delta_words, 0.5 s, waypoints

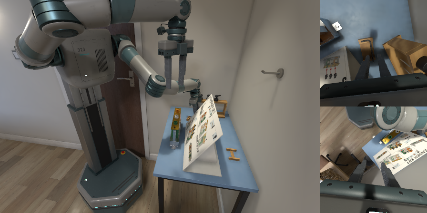R 58 213 581, 0 100 0, 85 -1 53, 52. L 273 610 984, 18 98 9, 48 -16 86, 26. Base. Camera 1431, -1 48 88, 100 1 0

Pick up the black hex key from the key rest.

R right 0 L right 1 down 33 away 1 tipright 1 B500500500
